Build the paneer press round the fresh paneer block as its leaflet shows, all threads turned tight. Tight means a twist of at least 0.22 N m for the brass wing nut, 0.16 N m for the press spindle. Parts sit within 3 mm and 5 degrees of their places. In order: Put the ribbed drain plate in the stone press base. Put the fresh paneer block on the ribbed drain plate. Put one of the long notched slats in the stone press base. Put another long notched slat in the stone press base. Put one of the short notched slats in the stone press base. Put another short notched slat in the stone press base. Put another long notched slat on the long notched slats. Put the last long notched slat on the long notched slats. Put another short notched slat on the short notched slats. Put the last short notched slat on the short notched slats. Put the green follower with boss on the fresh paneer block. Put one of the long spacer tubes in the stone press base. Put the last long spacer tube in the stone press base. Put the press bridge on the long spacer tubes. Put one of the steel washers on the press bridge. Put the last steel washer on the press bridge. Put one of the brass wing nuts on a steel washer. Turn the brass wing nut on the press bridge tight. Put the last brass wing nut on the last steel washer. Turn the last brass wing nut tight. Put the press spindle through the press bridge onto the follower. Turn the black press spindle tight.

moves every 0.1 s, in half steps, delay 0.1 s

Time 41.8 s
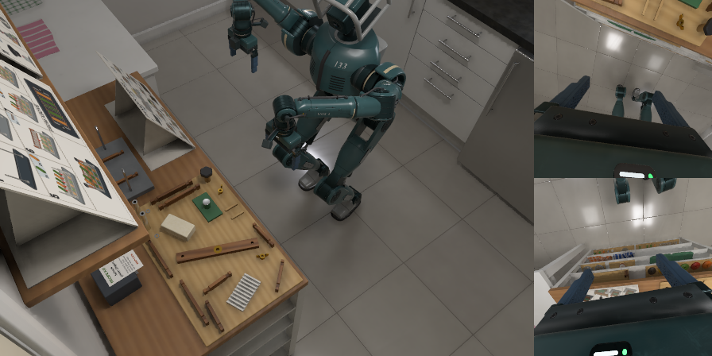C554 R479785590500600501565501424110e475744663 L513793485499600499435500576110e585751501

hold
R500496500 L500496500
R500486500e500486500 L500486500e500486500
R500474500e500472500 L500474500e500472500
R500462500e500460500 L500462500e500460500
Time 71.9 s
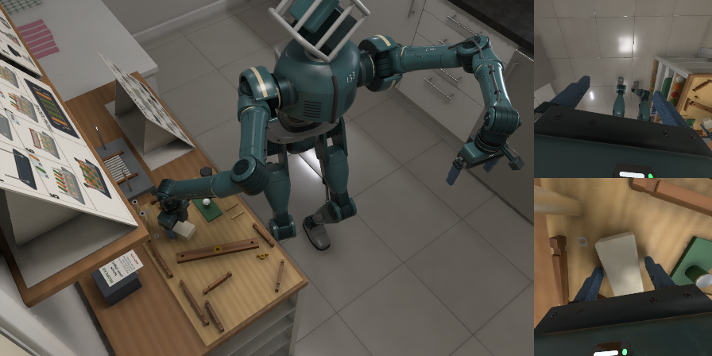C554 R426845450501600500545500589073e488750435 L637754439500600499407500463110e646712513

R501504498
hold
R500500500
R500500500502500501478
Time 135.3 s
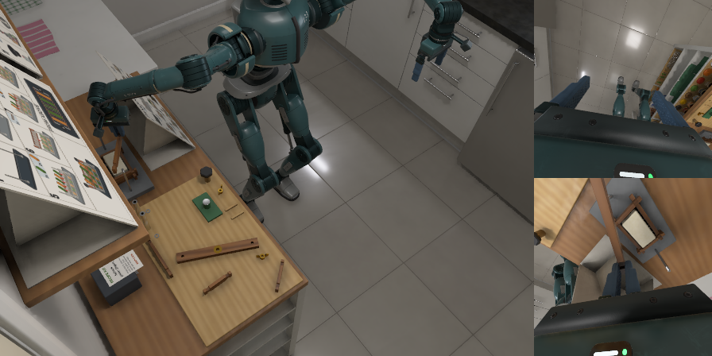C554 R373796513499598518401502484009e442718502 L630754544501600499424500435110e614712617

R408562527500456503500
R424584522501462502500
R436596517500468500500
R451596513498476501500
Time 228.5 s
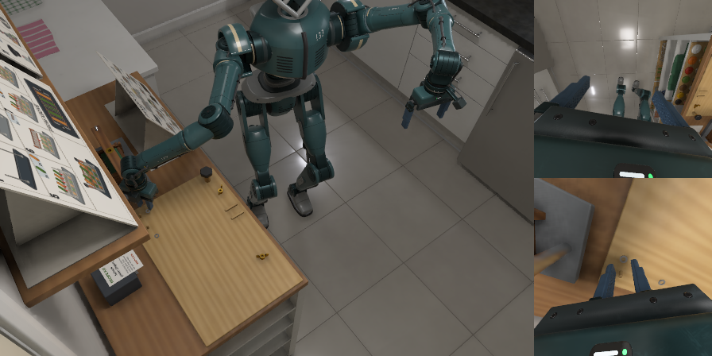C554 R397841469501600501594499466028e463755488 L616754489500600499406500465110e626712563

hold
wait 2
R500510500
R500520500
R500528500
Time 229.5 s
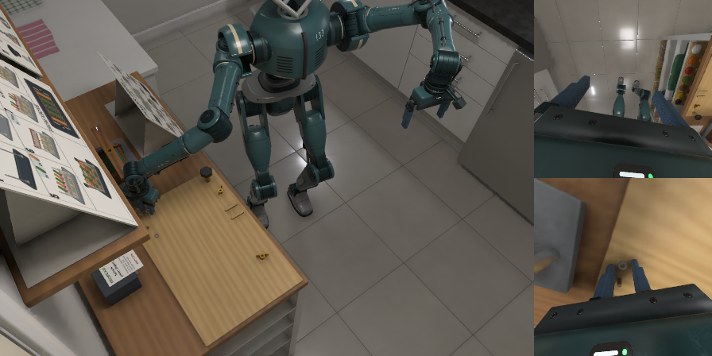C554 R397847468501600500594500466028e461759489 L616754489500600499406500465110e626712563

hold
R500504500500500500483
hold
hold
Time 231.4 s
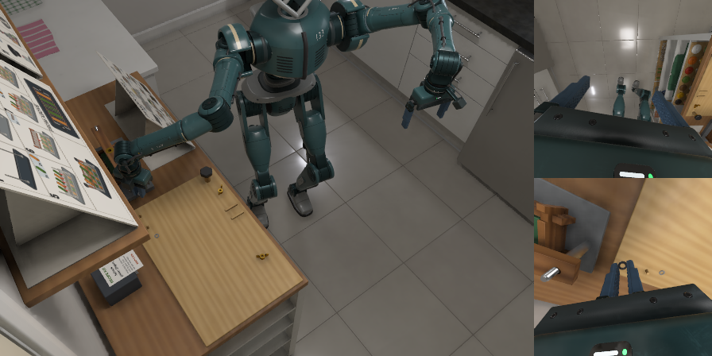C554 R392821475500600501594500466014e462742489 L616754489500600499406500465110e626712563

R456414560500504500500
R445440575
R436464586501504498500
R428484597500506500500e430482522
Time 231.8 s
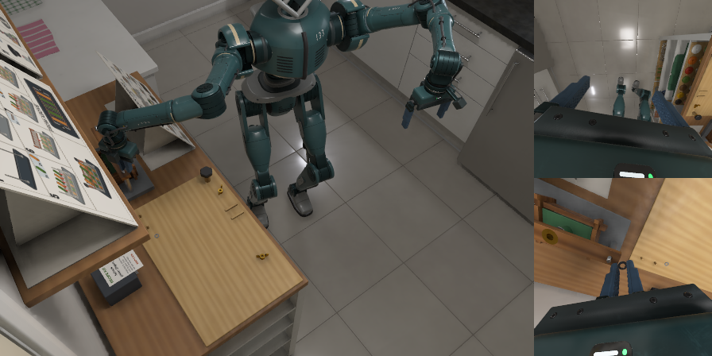C554 R382805488501600500593499464014e454735492 L616754489500600499406500465110e626712563

R425496602500506500500
R424500604500504500500
R425502602500504500500
R425508602501504503500
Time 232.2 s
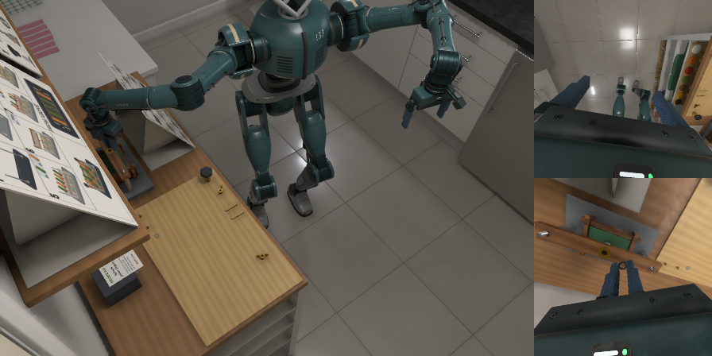C554 R367803509502600500592498460014e437733499 L616754489500600499406500465110e626712563

R426516600501506503500
R434522589
R445524575500504500500
R461522551
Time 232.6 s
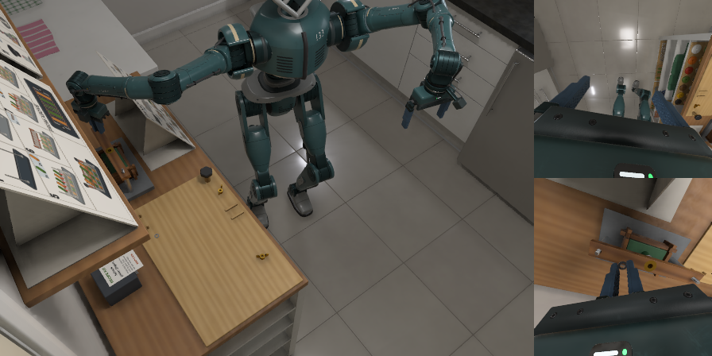C554 R352807529501600500591499458014e421737508 L616754489500600499406500465110e626712563

R474516533
R488508516
hold
hold
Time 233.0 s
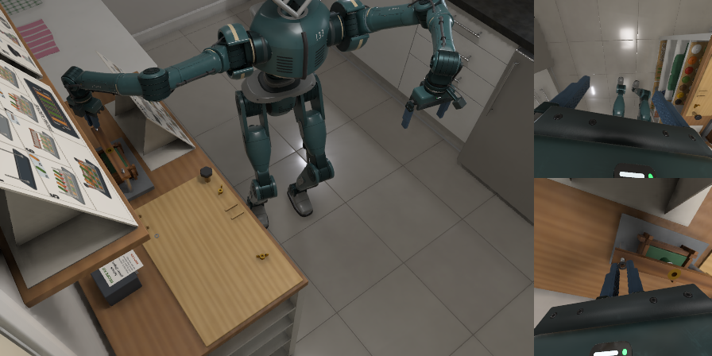C554 R348810535501600500590499457014e417739511 L616754489500600499406500465110e626712563

hold
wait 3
R499502497
R499504497
R498508499
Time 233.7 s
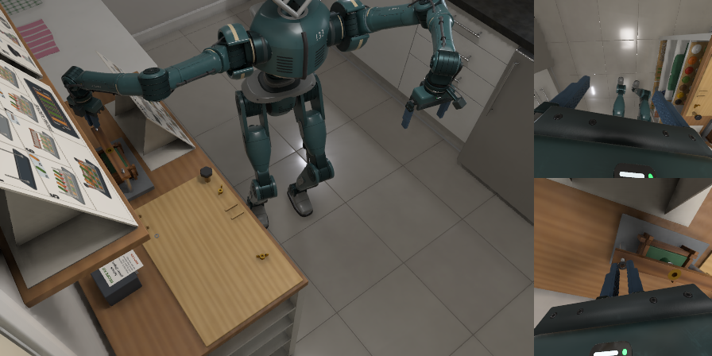C554 R348810534501600500590499457014e417739511 L616754489500600499406500465110e626712563

R500510500
R500514500
R500518500
R500520500
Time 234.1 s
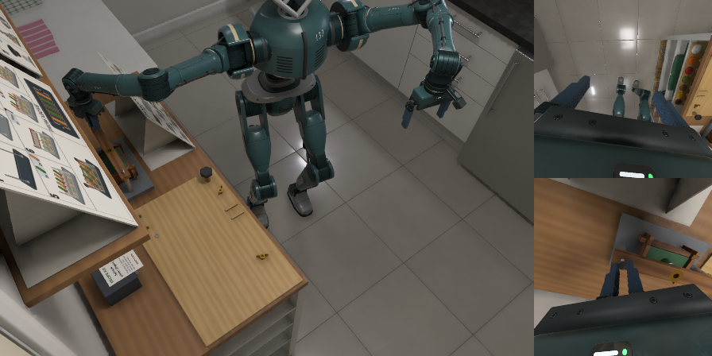C554 R348812534501600500590499457014e417740511 L616754489500600499406500465110e626712563

R500518500
R500514500
R500508500
R500504500
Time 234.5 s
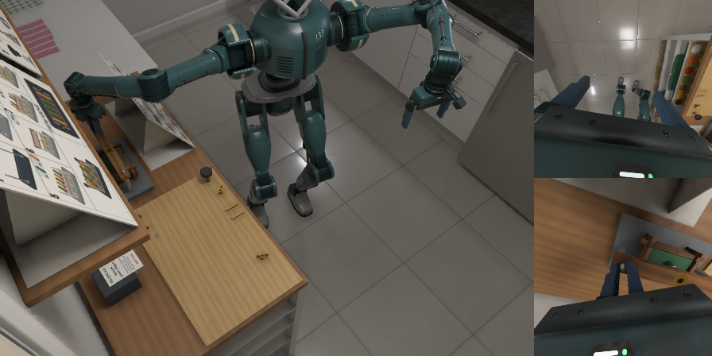C554 R348816534501600500590499457014e416741511 L616754489500600499406500465110e626712563

hold
hold
R500504500500500500510
R500504500500500500508
hold
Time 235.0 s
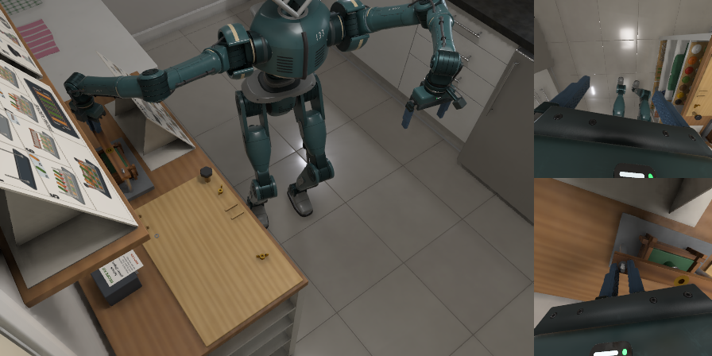C554 R347816535501600500590500457022e416741511 L616754489500600499406500465110e626712563

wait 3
R502494497
R502482497
R501462498
R501446498
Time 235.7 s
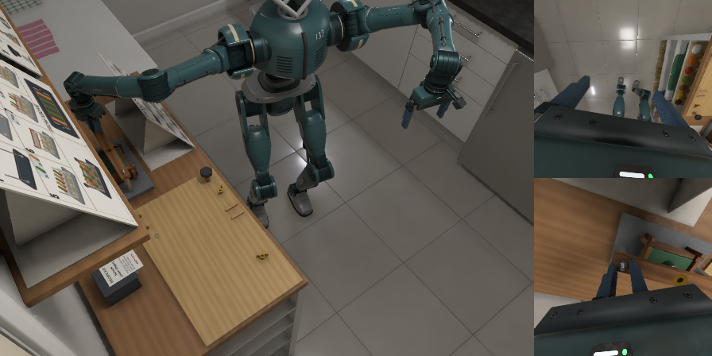C554 R348813534501600500590499457022e417740511 L616754489500600499406500465110e626712563

R506438490
R516440477500500500506
R531452455
R544468436500498500500
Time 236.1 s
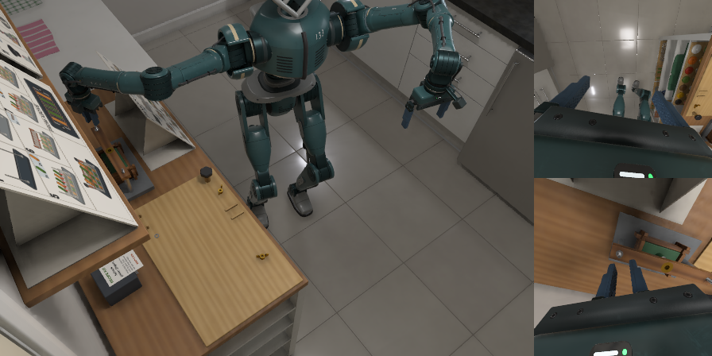C554 R350801531501600500590500457028e422736507 L616754489500600499406500465110e626712563

R556486415
R564496401500496500500
R567500396
R570500395501496498500
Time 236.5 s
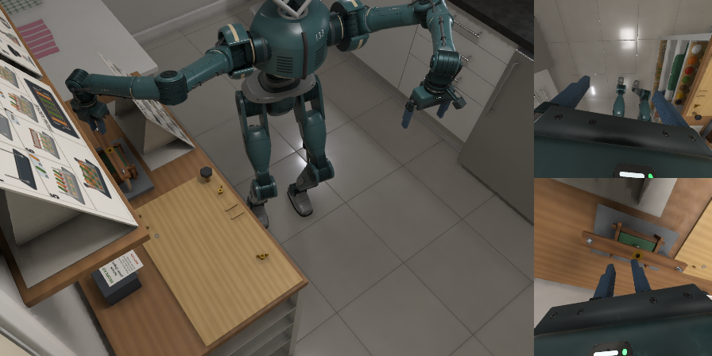C554 R362798513500600500591500459028e438733498 L616754489500600499406500465110e626712563

R569500397501496498500
R569500397498496499500
R567500396498496499500
R567502396500496500500
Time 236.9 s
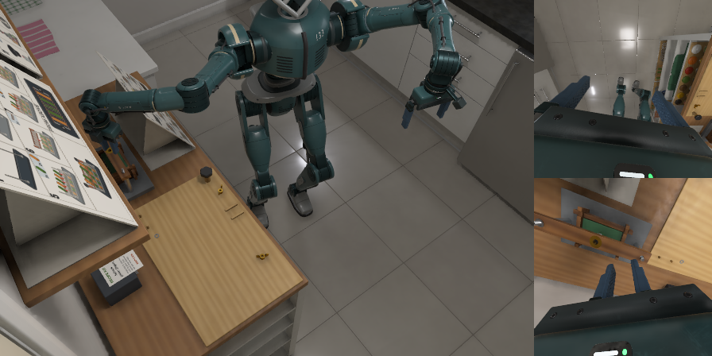C554 R377798491500600500592500461028e453734493 L616754489500600499406500465110e626712563

R564514401500496500500
R563528407
R555550416498498499500
R549570424
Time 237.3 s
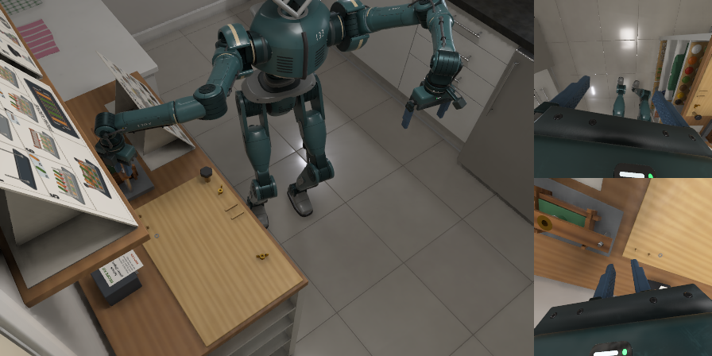C554 R390802471500600501593500463028e463739490 L616754489500600499406500465110e626712563

R545586431500496500500
R543594435
R542598436
R541596438498498499500
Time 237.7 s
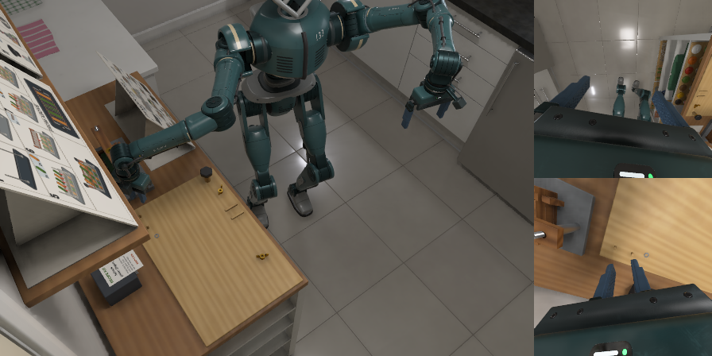C554 R399820457500600501594500465028e466751488 L616754489500600499406500465110e626712563

R538588443
R531574451
R522554466
R515534479
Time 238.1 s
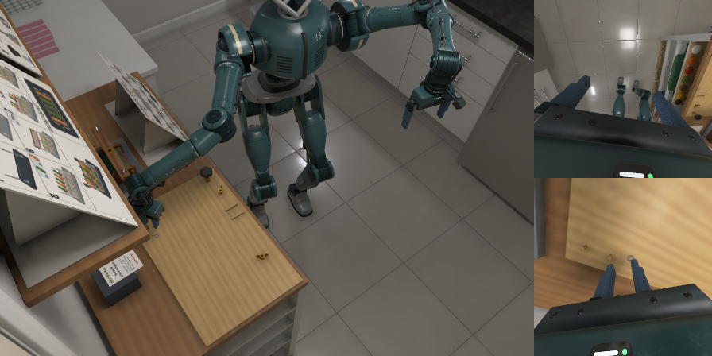C554 R407838446501600501594500466028e464762489 L616754489500600499406500465110e626712563

R507516488
R502504497500498500500
R500500500
hold
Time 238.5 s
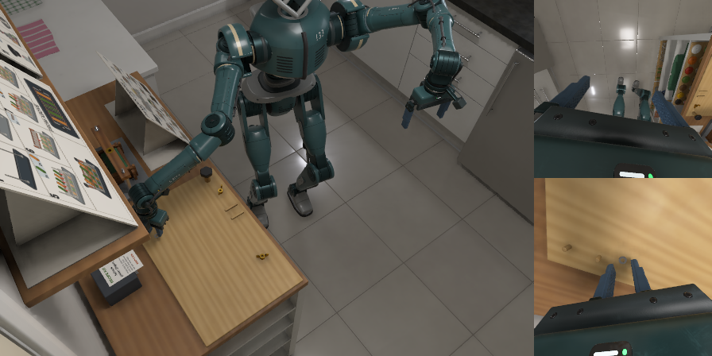C554 R408841444500600501594500466028e463763489 L616754489500600499406500465110e626712563

hold
R500510500
R500520500
R500528500
R499530502
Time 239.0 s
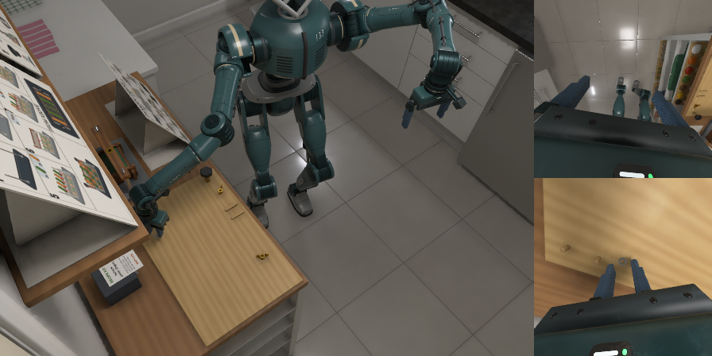C554 R408843444501600501594500466028e463765489 L616754489500600499406500465110e626712563

R499524502
R500514500
hold
hold
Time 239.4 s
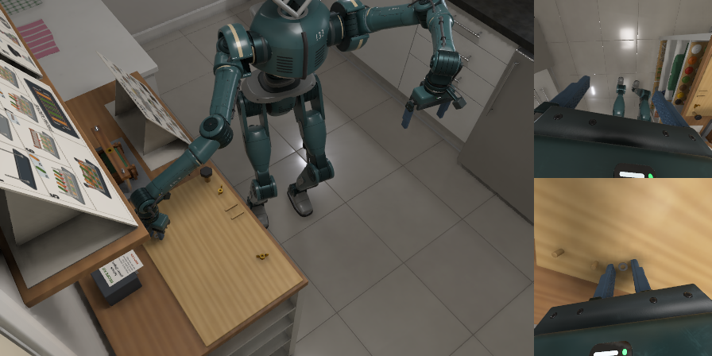C554 R408847444500600501594500466028e462767490 L616754490500600499406500465110e626712563

R500504500500500500483
hold
hold
hold
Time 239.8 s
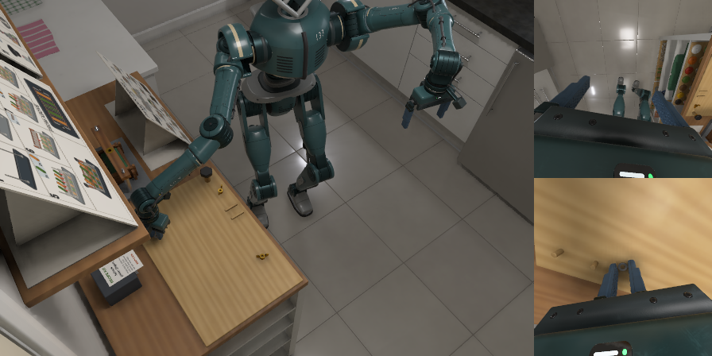C554 R408847444501600501594500467014e462767490 L616754489500600499406500465110e626712563

hold
R500504500500500500496
R500504500500500500505
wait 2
R500500500
R497492501
R492476509500504500500
R487458522500510500500
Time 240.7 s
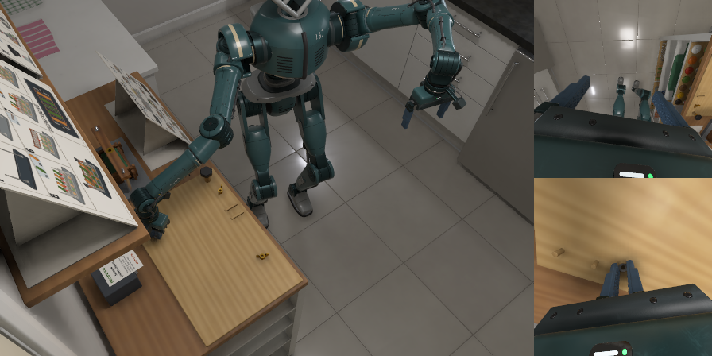C554 R407845445501600501594500466014e462766489 L616754489500600499406500465110e626712563

R476440537500516500500
R465426552500522500500
R458420564500526500500e505440496
R453418572502530501500e496438500
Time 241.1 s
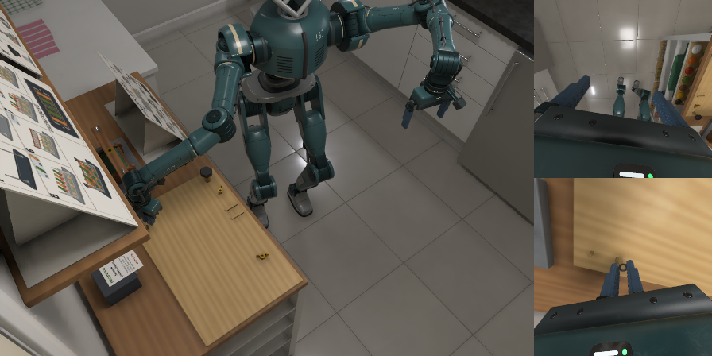C554 R401831455500600500588500452014e465755488 L616754489500600499406500465110e626712563

R451420576502532501500e487442502
R450422578501532498500e485454505
R448432581500532500500e478462506
R446446585502534501500
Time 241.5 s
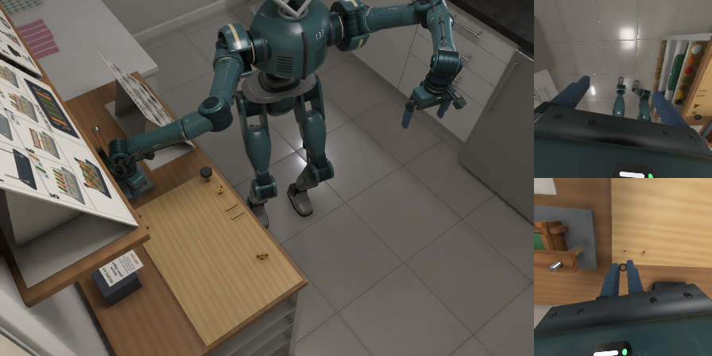C554 R390815471500600500574500433014e462745489 L616754489500600499406500465110e626712563

R449464579502534501500
R454480571501530498500
R465492552501522498500
R477498535500514500500
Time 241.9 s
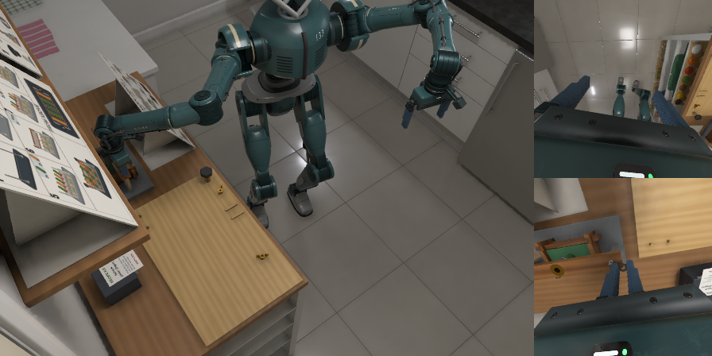C554 R381810485501600500559500419014e455742491 L616754489500600499406500465110e626712563

R488500516
hold
hold
hold
hold
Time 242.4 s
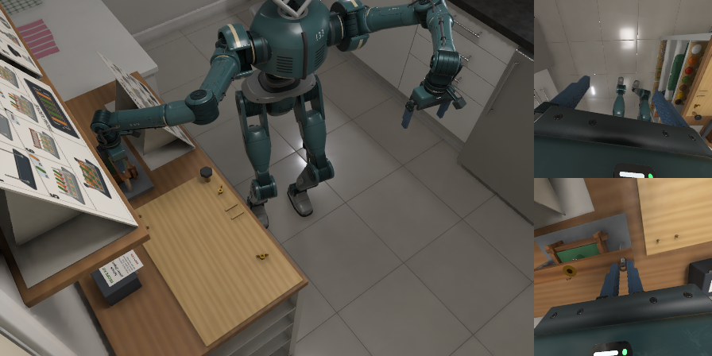C554 R380810487501600500557500418014e454742491 L616754489500600499406500465110e626712563

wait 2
R500500500500502500500
hold
R502502501
hold
R503506502
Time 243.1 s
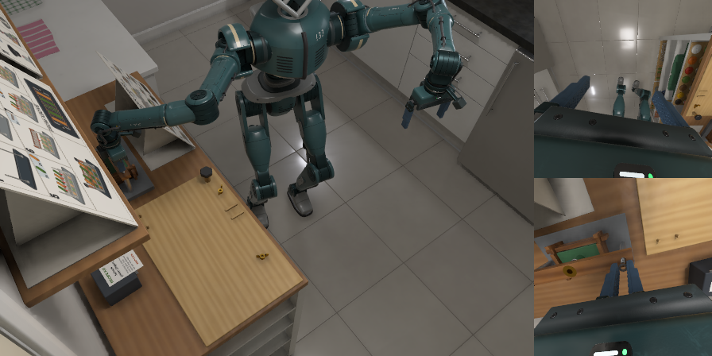C554 R380810487501600500556500417014e454742491 L616754489500600499406500465110e626712563

R503510502
R502514501
R500518500
R500520500
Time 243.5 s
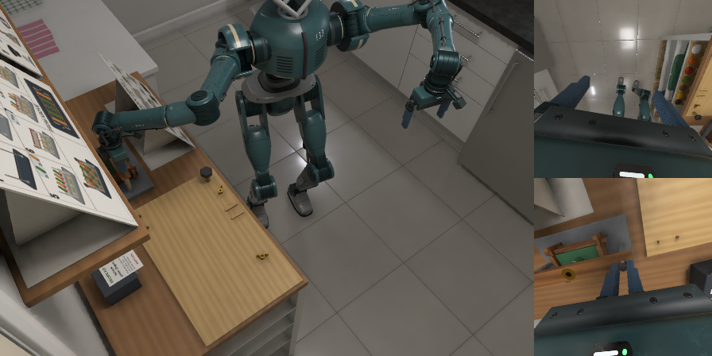C554 R380812488501600500556500417014e454743491 L616754489500600499406500465110e626712563

R500520500
R500516500
R500510500
hold
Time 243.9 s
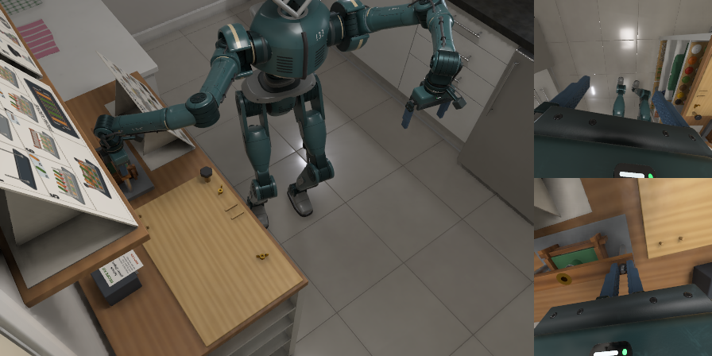C554 R380816488501600500556500417014e454745490 L616754489500600499406500465110e626712563

R500504500
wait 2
R500504500500500500510
R500504500500500500508
hold
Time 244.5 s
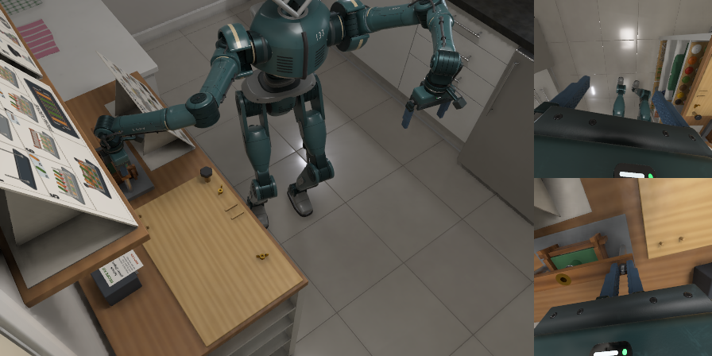C554 R380816488500600500556500417022e454745490 L616754489500600499406500465110e626712563

hold
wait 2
R500494500
R500482500
R500460500
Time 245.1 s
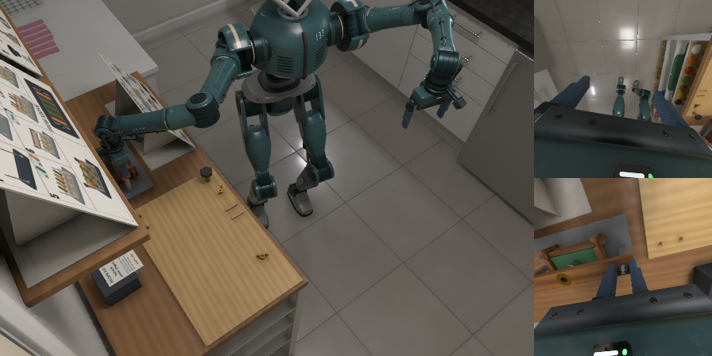C554 R380815488501600500556500417022e454744491 L616754489500600499406500465110e626712563

R504444498500496500500
R512442491500486500500
R525454480500474500508
R546480464500454500500
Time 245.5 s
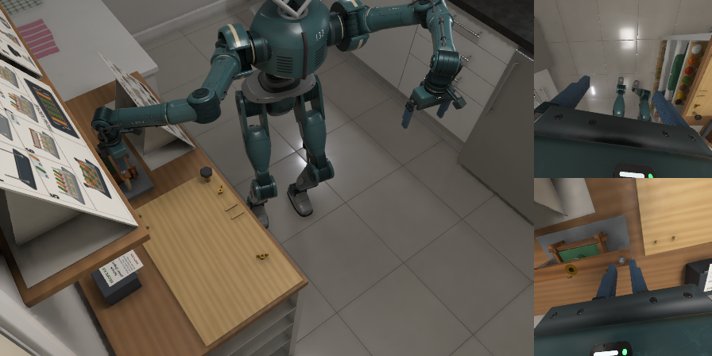C554 R382804487500600500561500421024e457739491 L616754489500600499406500465110e626712563

R566508450500432500500
R583534437500416500500
R591548430500406500500
R595554428502402501500
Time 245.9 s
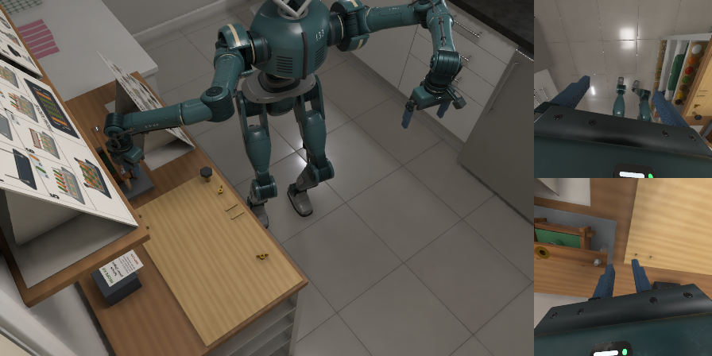C554 R396807476501600500592499461030e471739490 L616754489500600499406500465110e626712563

R596554426502400501500
R596554426500400500500e558514504
R596554426501402498500
R597554429500402500500
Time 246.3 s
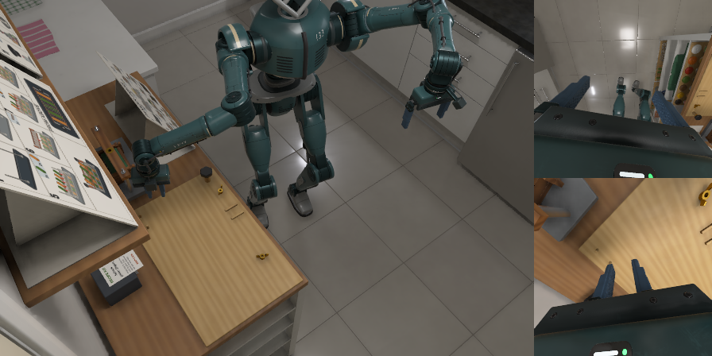C554 R416819460500600501595500531030e483743490 L616754489500600499406500465110e626712563

R597554429500400500500
R598554427500400500500
R593554427500404500500
R585548434498412499500
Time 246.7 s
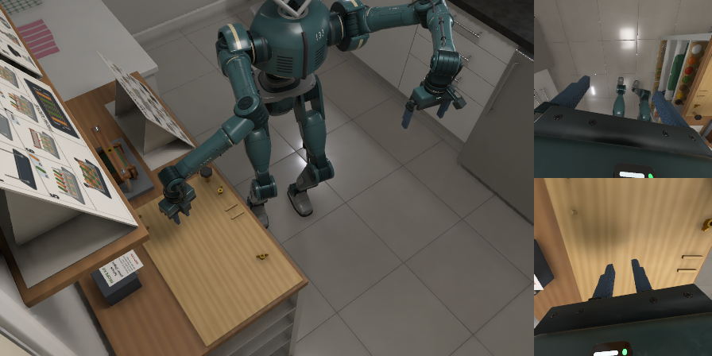C554 R437830445500600501551499586030e491750491 L616754489500600499406500465110e626712563

R572540444498424499500
R553528461498446499500
R533518475500466500500
R517508487500484500500
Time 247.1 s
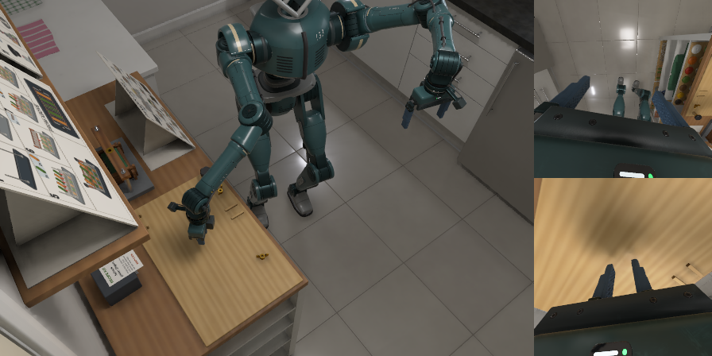C554 R450838435500600501505499600030e492756491 L616754489500600499406500465110e626712563

R505504496
hold
hold
B500500501
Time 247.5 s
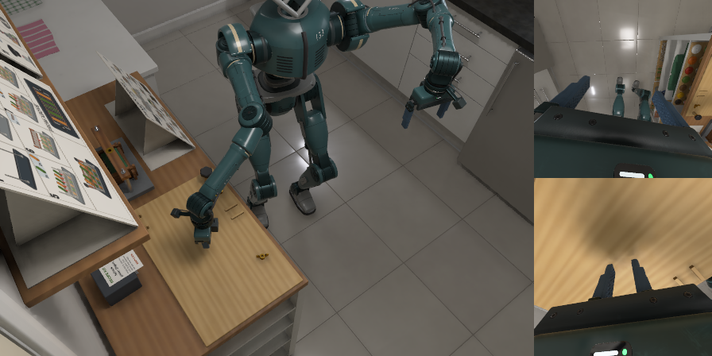C554 R451838434500600501500499600030e492756491 L616754489500600499406500465110e626712563

B503505509
B507513523
B511522538
B513527546
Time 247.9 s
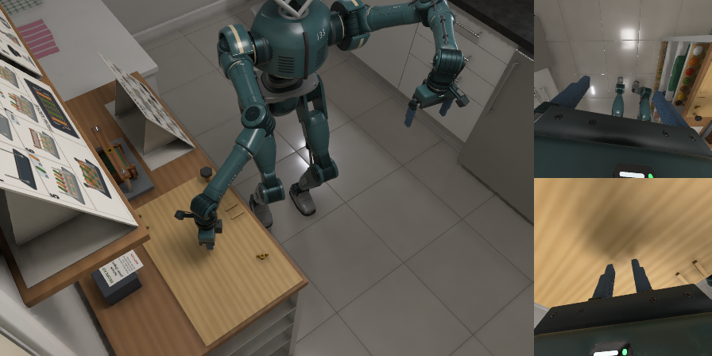C554 R461839431500600501496499600030e503756489 L623754493501600499408500461110e633712569

B513528546
B511523539
B507514525
hold
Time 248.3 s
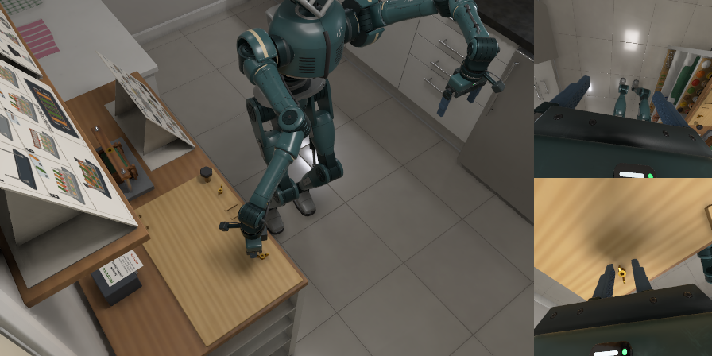C554 R495838425500600501484499599030e526756487 L648754506500600499413500450110e646712581

hold
hold
hold
hold
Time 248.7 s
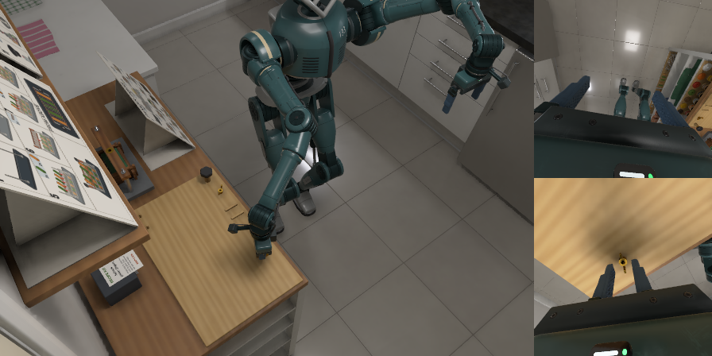C554 R495838424500600501484499599030e526756487 L648754507501600499414500450110e646712581

hold
hold
R506498499
R511498499500498500500
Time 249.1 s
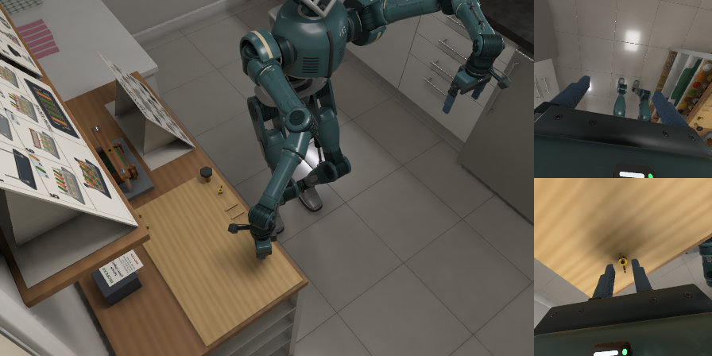C554 R496838424500600501484499599030e526756488 L649754507501600499414500450110e646712581

R508514499
R504534498
R501544498
R501538498
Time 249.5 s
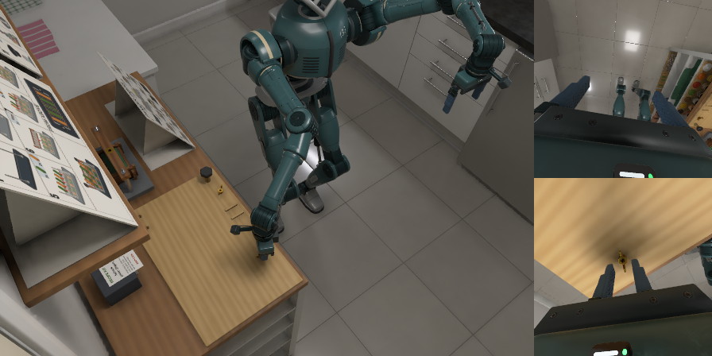C554 R497842424500600501483499598030e525760487 L649754507500600499414500450110e646712581

R502524501
R502514501
R500506500
hold
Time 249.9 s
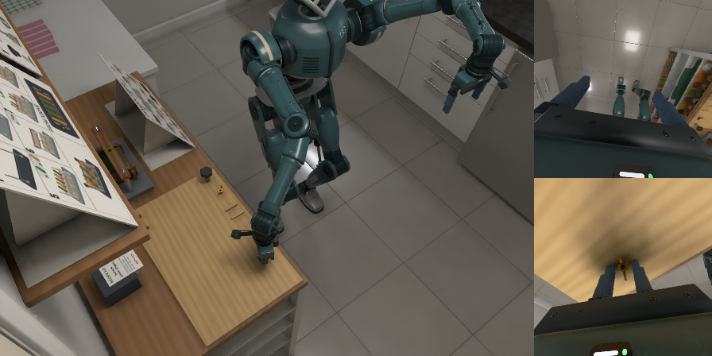C554 R498847424500600501483499598030e525762487 L649754507500600499414500450110e646712581

R498500499500500500470
hold
hold
hold
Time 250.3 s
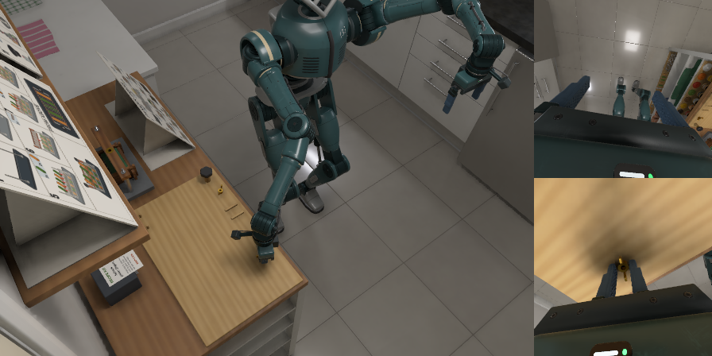C554 R497847424500600501483499598017e524762487 L649754507500600499414500450110e646712581

hold
hold
R499494502
R497488503500498500500
R485476508500496500500
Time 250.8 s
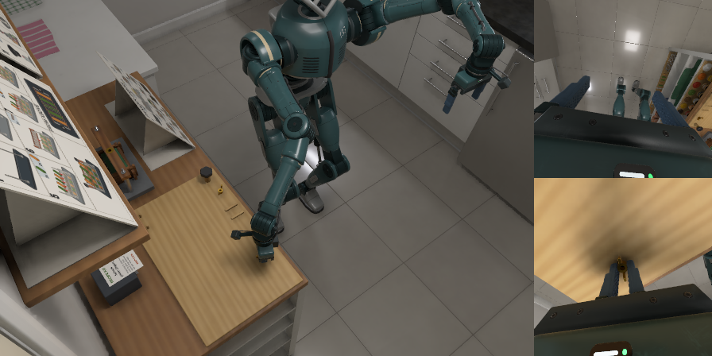C554 R497847424500600501483499598016e525761487 L649754507500600499414500450110e646712581

R469468518500492500500
R443458531500488500500
R422454544502482501500
R404454553502478501500
